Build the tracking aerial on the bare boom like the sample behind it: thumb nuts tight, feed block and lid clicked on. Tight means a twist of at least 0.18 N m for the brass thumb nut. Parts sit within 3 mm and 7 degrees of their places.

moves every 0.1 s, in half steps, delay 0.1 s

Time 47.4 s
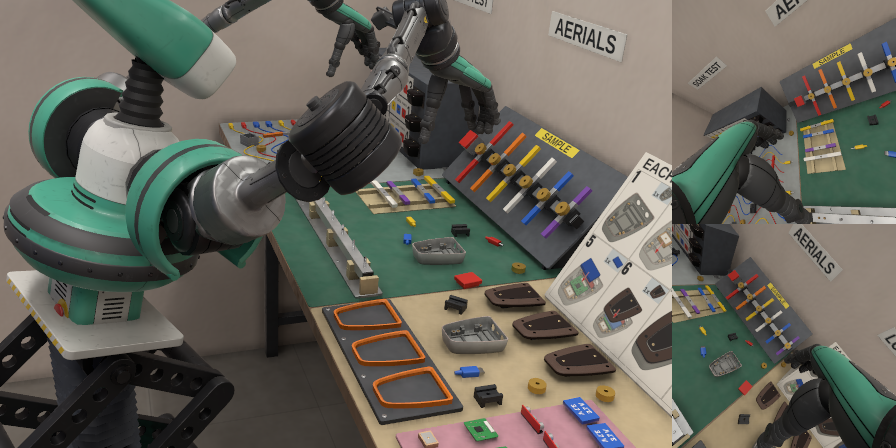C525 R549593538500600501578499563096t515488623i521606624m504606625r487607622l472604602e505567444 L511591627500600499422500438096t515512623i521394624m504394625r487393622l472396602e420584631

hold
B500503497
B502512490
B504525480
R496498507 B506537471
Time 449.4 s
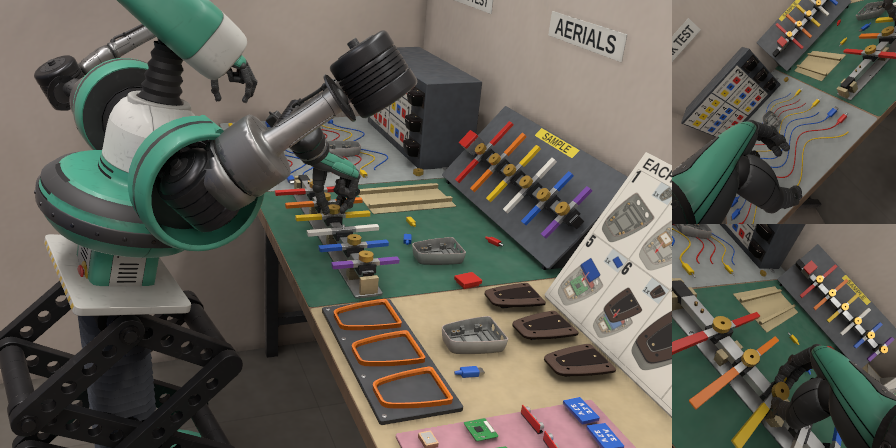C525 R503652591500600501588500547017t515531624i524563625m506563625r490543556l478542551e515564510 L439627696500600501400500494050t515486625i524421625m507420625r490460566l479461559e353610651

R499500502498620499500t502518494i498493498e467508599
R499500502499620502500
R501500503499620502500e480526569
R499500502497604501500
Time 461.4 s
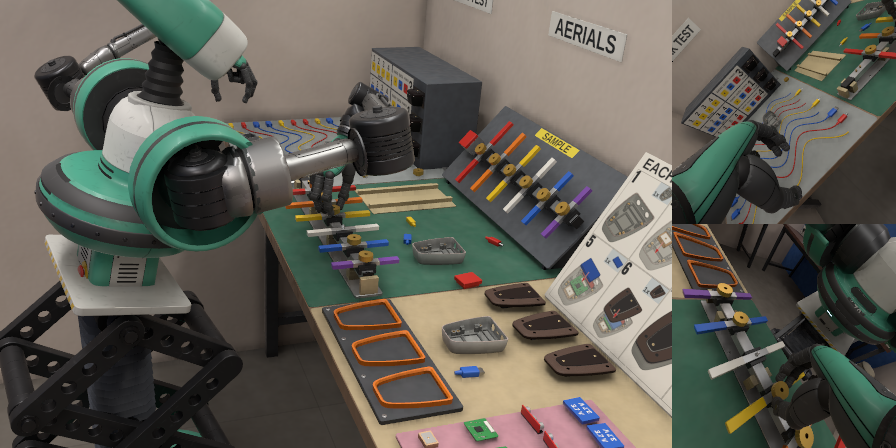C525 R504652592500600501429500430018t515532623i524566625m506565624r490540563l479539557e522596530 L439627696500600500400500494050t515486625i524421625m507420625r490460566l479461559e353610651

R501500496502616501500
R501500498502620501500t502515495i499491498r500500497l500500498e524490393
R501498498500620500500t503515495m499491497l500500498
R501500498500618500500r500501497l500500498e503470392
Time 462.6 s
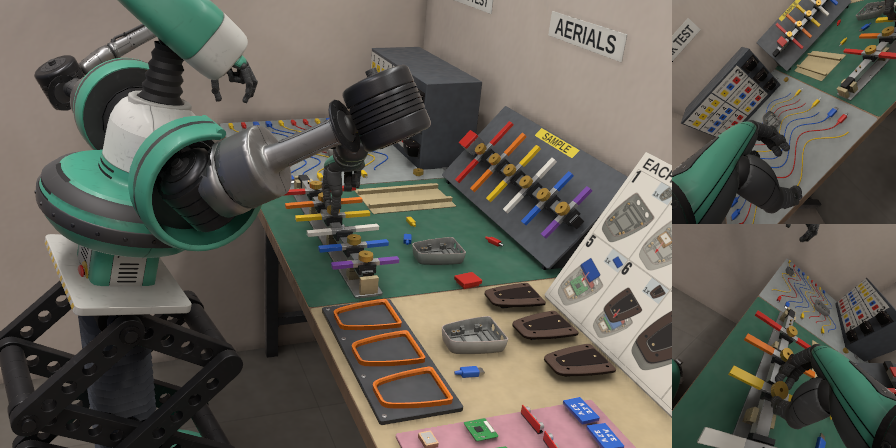C525 R504651591500600501489499599017t516532623i524564625m506563624r490541557l478541551e518569490 L439627696500600501400500494050t515486625i524421625m507420625r490460566l479461559e353610651

R497500501499556502500r500501499e487480518
R497500501499568502500e519524512
R500500500500586500500t502513496i499493498m500494498r500501500e529536526
R501500503501602498500t503515495i499492497m500493497
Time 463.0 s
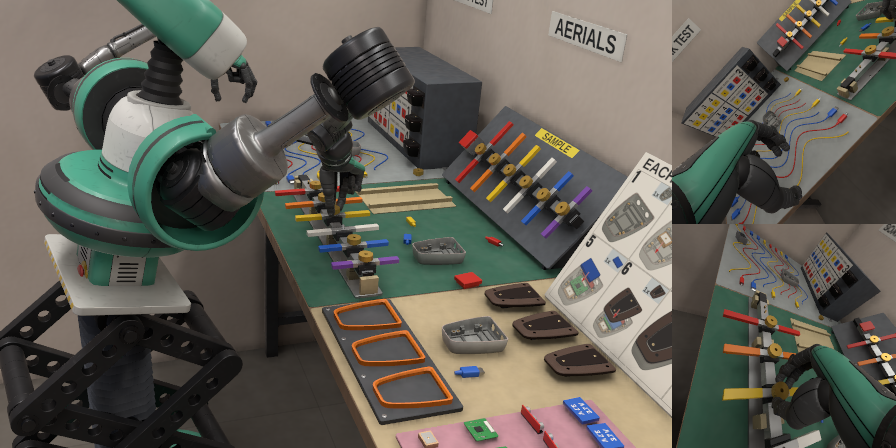C525 R503651591500600500532500595018t515532623i523565625m506564625r490543556l478542551e514562494 L439627696500600501400500494050t515486625i524421625m507420625r490460566l479461559e353610651

R499500502500612500500t502516495i499491497m500493497e485486595
R499498504500616500500
R501498503498620499500
R501500503498620499500e483522605
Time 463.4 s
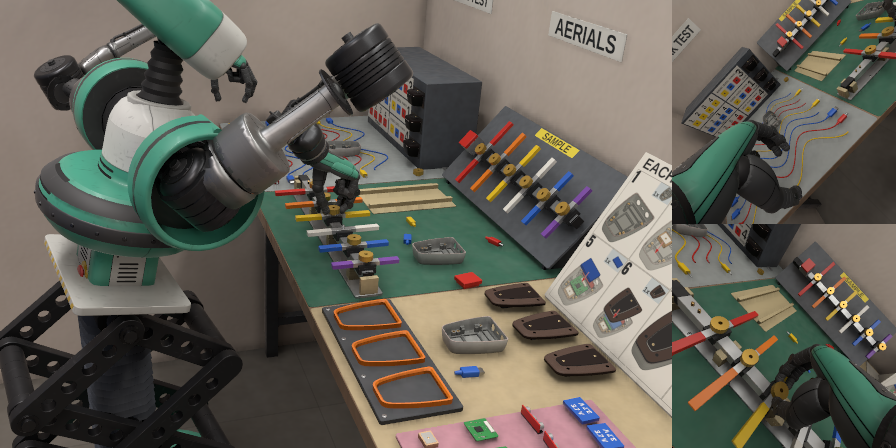C525 R503652591500600501589500545017t515531623i524564624m506563624r490543556l478542551e513562511 L439627696500600501400500494050t515486625i524421625m507420625r490460566l479461559e353610651

R501500503500620500500
R501500503500620500500e480528580
R502500501499620502500e473520571
R500498500499602502500
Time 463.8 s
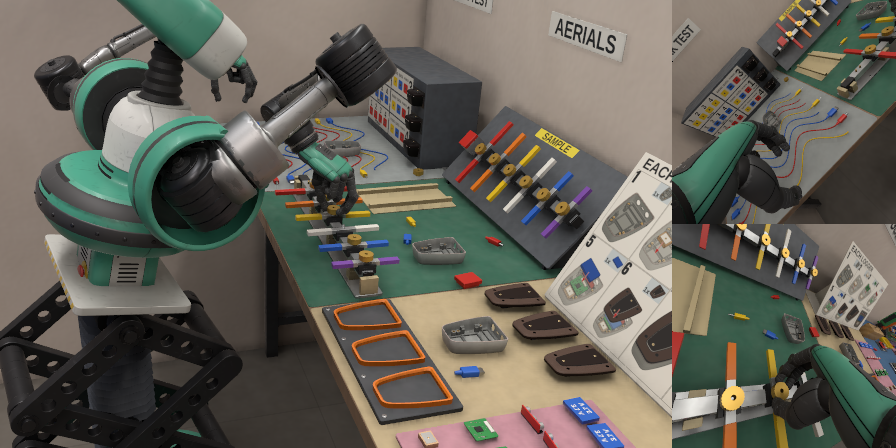C525 R503652592501600501592500460017t514531623i524564624m506563624r490543556l478542551e509567531 L439627696500600501400500494050t515486625i524421625m507420625r490460566l479461559e353610651

R500498500499558502500
hold
hold
hold
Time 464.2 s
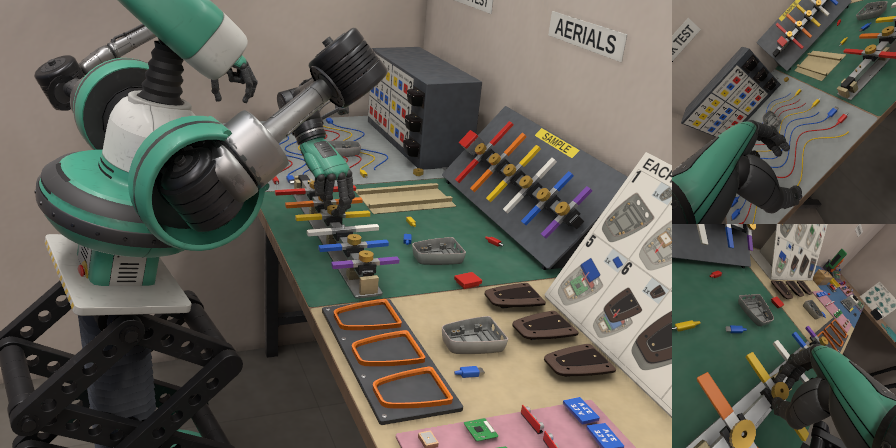C525 R503652592500600501564500423017t514532623i524564624m506563624r490543556l478542551e507570537 L439627696500600501400500494050t515486625i524421625m507420625r490460566l479461559e353610651

R500498500500494500500t502510497i499495499m500496499
R500498500500486500500t500502500i500499500m500499500
R500496500500464500500t500499500i500501500m500501500e497482486
R501496498500440500500t500498500i500501500m500501500
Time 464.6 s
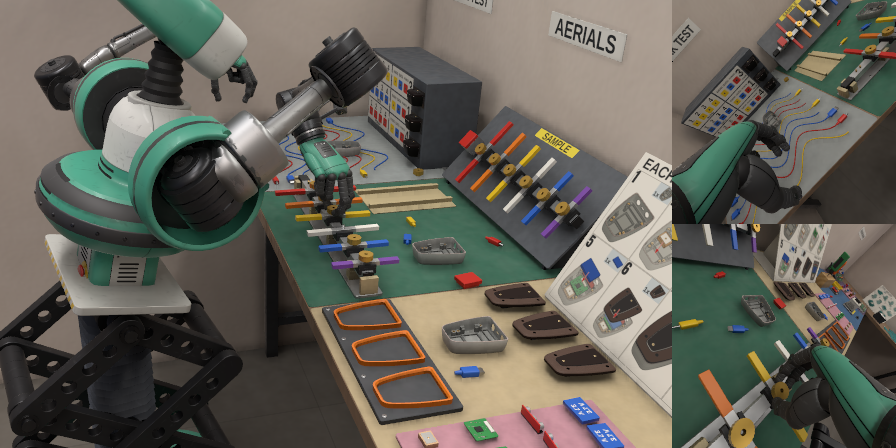C525 R503652592500600501567500426018t514531624i524565625m505564625r490543556l478542551e507569537 L439627696500600501400500494050t515486625i524421625m507420625r490460566l479461559e353610651

R501498498500412500500t500498500i500502500m500502500
R499498497500392500500t500498500i500503500m500502500e518478436
R499498497500384500500t500495500i500505500m500505500r500498502l500499502
R499500497500384500500t500494500m501505500r500497504l500499503e529490406
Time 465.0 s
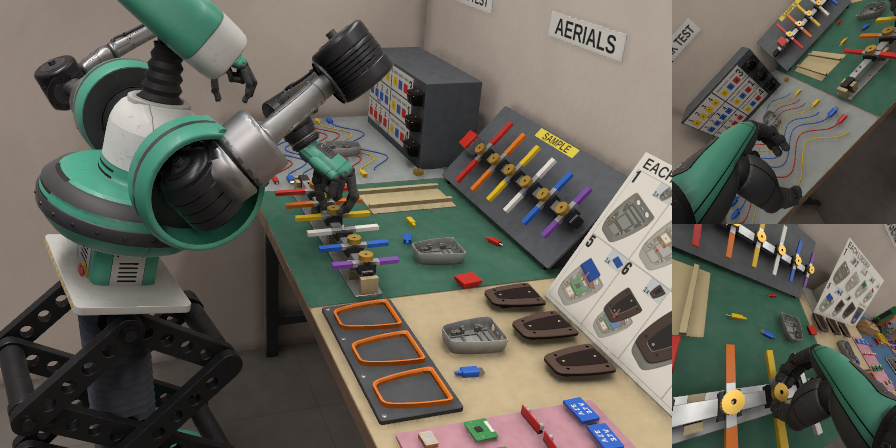C525 R503651592500600501597500477024t514527624i524567625m505566625r490543556l478542551e509564528 L439627696500600500400500494050t515486625i524421625m507420625r490460566l479461559e353610651

R499500497500384500500t500496500r500498506l501498506
R499500497500382500500l500500504e535516387
R501498498502384501500t501500500r500500503l500500502
R501498496502388501500r500500502l500500502e519528400
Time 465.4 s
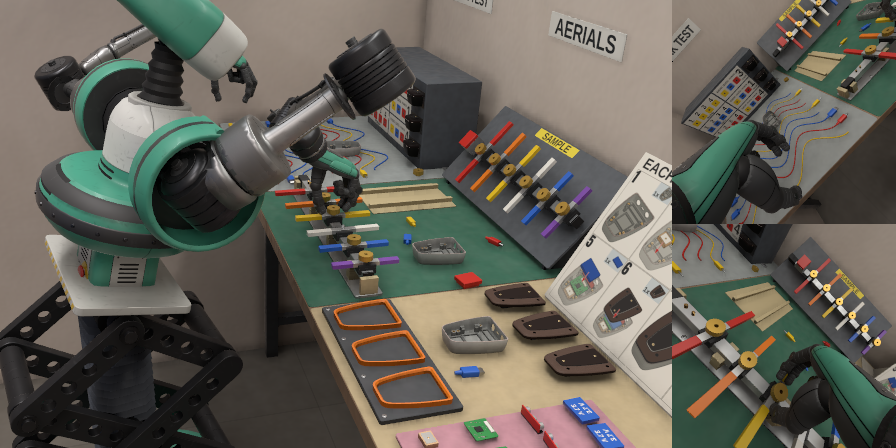C525 R503651591500600500581500559033t514523624i524570625m506571625r490540562l478540556e516565506 L439627696500600500400500494050t515486625i524421625m507420625r490460566l479461559e354610651

R501502496502404501500r500500502e506516429
R502500501502422501500r500500502
R501498503499430502500r500500502l500500501
R502498501500430500500r500500502e529564470
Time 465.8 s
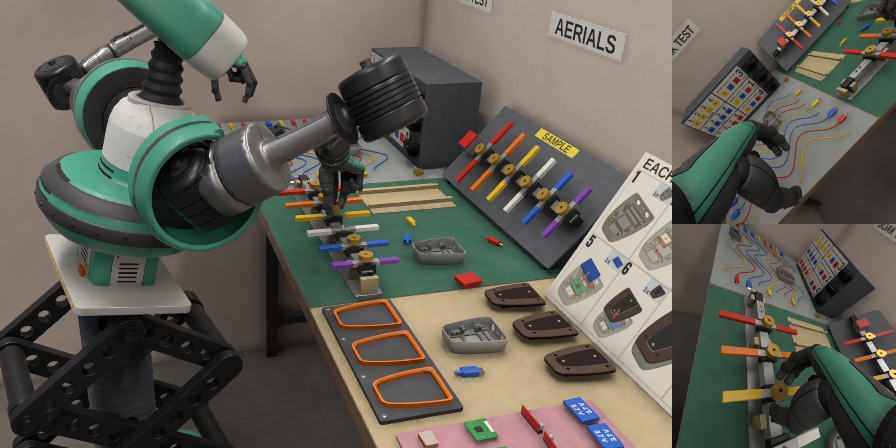C525 R503651591501600501523499597033t515523624i524571625m506571625r490540564l478540558e518569491 L439627696500600501400500494050t515486625i524421625m507420625r490460566l479461559e353610651

R502498501502430501500l501500501e540598473
R503502497502428501500e540614485 Le498500499
R503500499500422500500e533614504
R502502501498408499500l500499501e527610536
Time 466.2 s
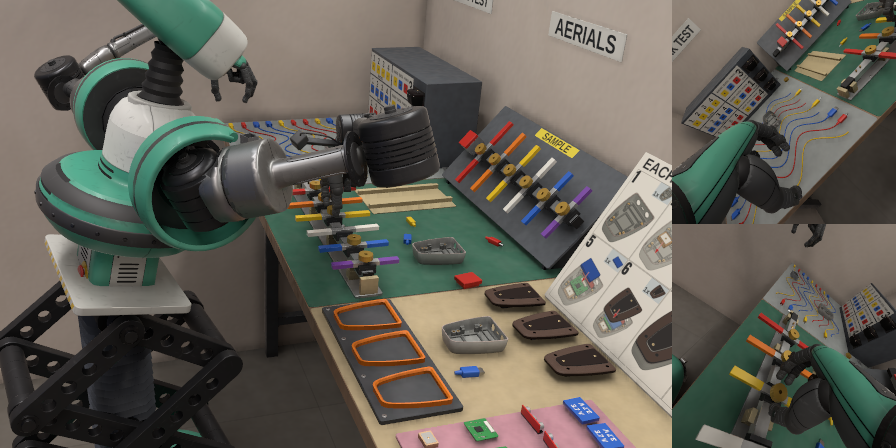C525 R503651591500600501472499596033t515523624i524571625m506571625r490540566l479540559e525586486 L439627696500600501400500494050t515486625i524421625m507420625r490460566l479461559e353610651

R502502501500394500500
R501502503500386500500
R501498503500384500500e501524599
R499498502500382500500
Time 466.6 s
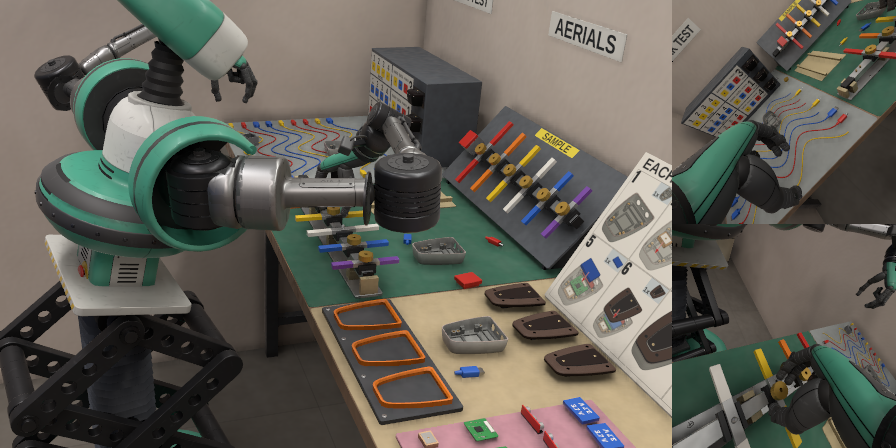C525 R504651591500600501415500553033t515523624i524571625m506571625r490540566l478539560e529604497 L439627696500600501400500494050t515486625i524421625m507420625r490460566l479461559e353610651

R497500501500380500500e484492609
R499504502501380498500
R500502504500382496500e470480600
R499502504500382496500e464452589
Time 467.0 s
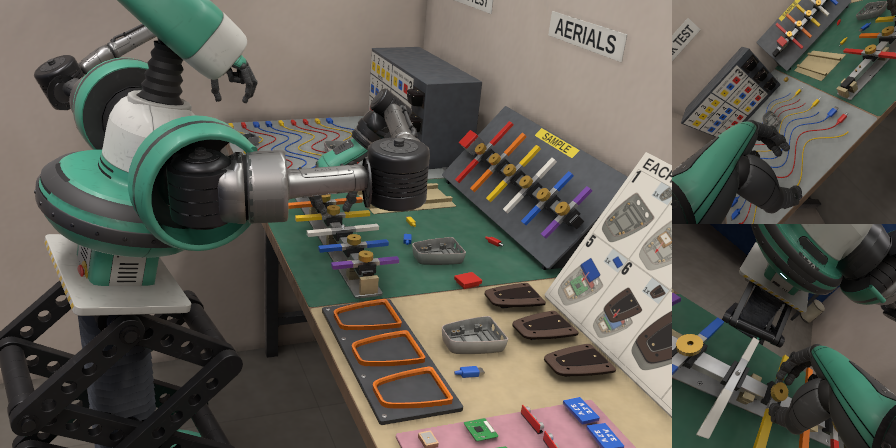C525 R504651591499600502405499469033t515523624i524571625m506571625r490540566l478539560e526605519 L439627696500600501400500494050t515486625i524421625m507420625r490460566l479461559e353610651

R499500502500392496500e463432569
R500498500499434497500
hold
R503500499499498497500
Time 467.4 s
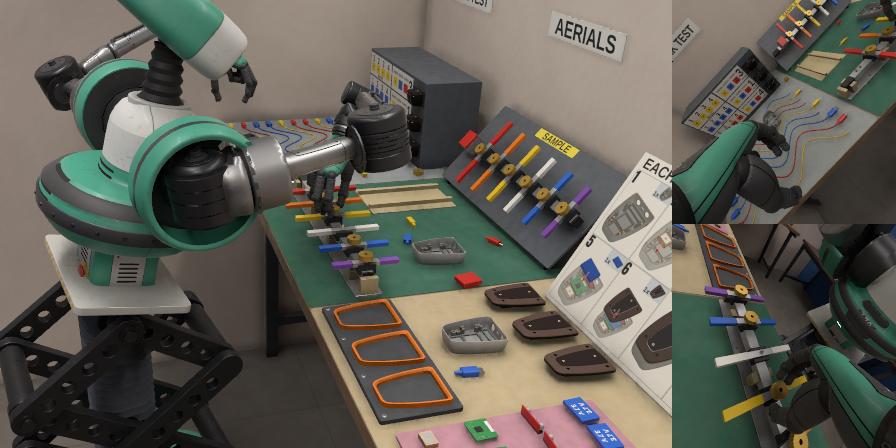C525 R503651592499600501448500415033t515523624i524571625m506571625r490540566l478539560e520596533 L439627696500600501400500494050t515486625i524421625m507420625r490460566l479461559e353610651

hold
Rt500502500i500498500m500497500
R500498500501502498500t500508500i500493500m500491500
R501500498500506500500t500511500i500490500m500489500
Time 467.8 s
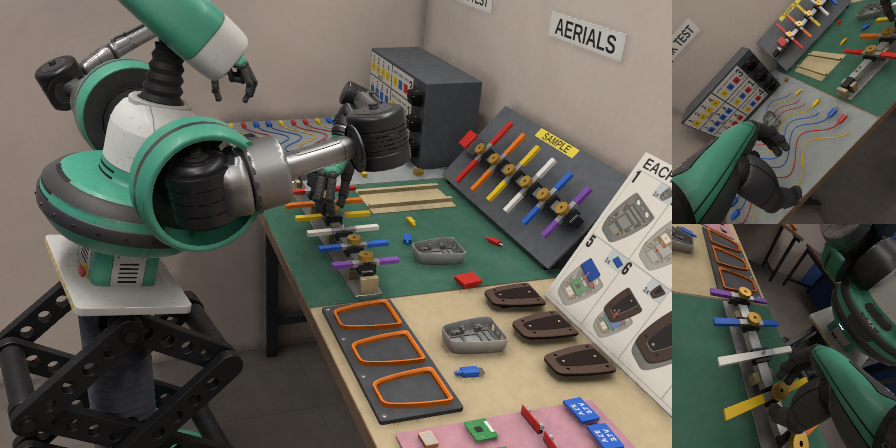C525 R503651592500600500449500414032t515523624i524570625m506570625r490540566l478539560e520596534 L439627696500600501400500494050t515486625i524421625m507420625r490460566l479461559e354610651

R501500498500510500500t500503499i499500500m500499499e501496496
R502500501500518500500t501510497i499498499m500496497r500500498l500501498e502496494
R502500501500532500500t502522492i498492497m499490495r500500497l501500497
R501500498500550500500t503527489i498487496m499485494r500500497l501501497
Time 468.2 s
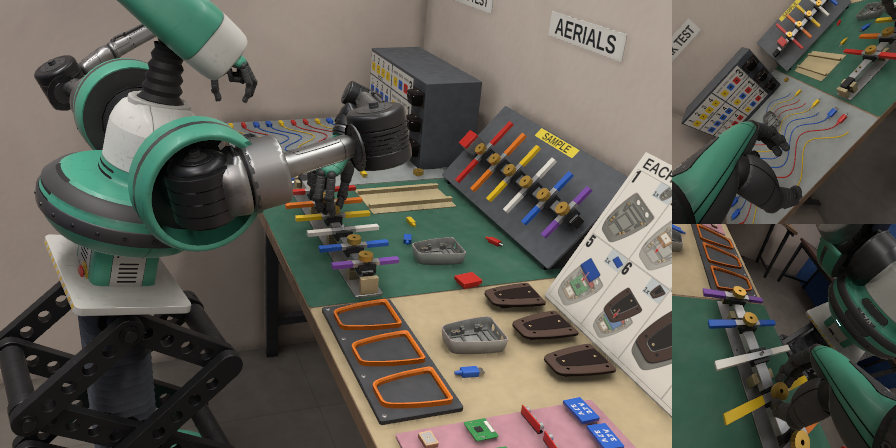C525 R503651592500600500442500418020t515530623i523565625m507566625r490540566l478539559e520595533 L439627696500600501400500494050t515486625i524421625m507420625r490460566l479461559e353610651

R501500498500580500500t503524490r500500497l501501497e522500448
R501498498500606500500t503527489i498485495m499483493r500500497
R501498498502616501500r500500497l500500498e529494402
R501498498502618501500r500500497l500500498
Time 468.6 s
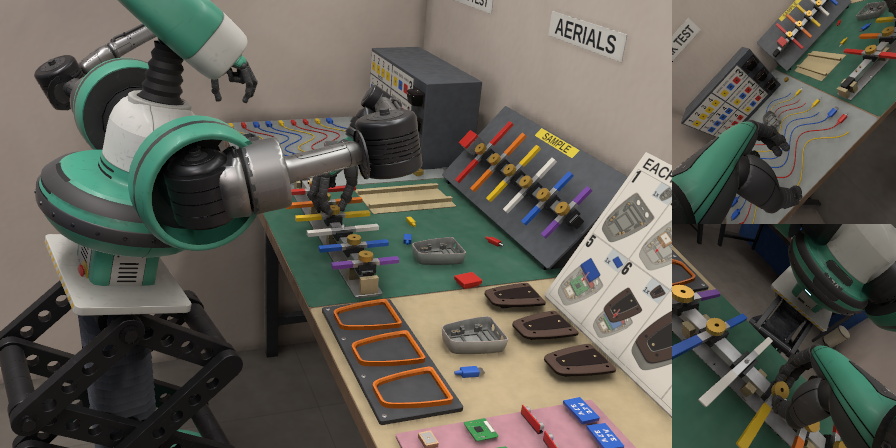C525 R504651591500600500408500461016t516533623i523564624m505565624r490540562l479540555e524596523 L439627696500600501400500494050t515486625i524421625m507420625r490460566l479461559e353610651

R501498498500618500500m501485494l500500498e514484390
R501500498500620500500m501486494r500501497l500501498e503472392
R501500498503620499500
R498500499503614499500e482444418 Le502498501
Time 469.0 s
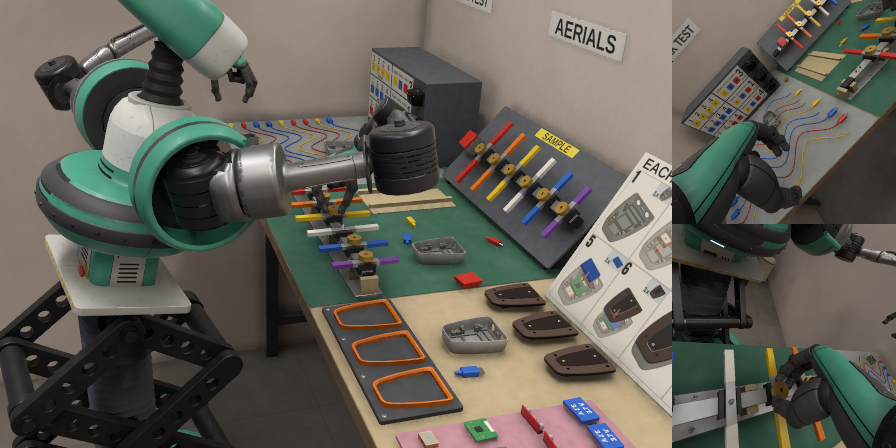C525 R504651591500600500411500545016t516533623i524564625m505564625r490540559l479541553e528592501 L439627696500600500400500494050t515486625i524421625m507420625r490460566l479461559e353610651

R500498500502598501500t502527488r500501499l500501499
R500498500502584501500e467420475
R499498502500578500500
R499498502500568500500r499501499
